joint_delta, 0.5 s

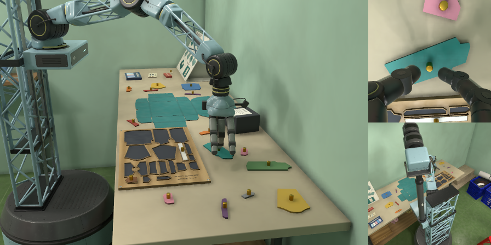R joints 24 72 -23 53 26 59 43, 798 -504 38, 0 -1 -100, 1 -100 1, 25, tips 0 -26 176, 30 124 157, 0 23 178, -30 125 157. Torso joints 551. Base. Camera 648 -1738 582, 2 93 -36, 100 -2 0

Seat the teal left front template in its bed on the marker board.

R501512503498501489500483t500508500i500500500m500491500r500500500 B500500500
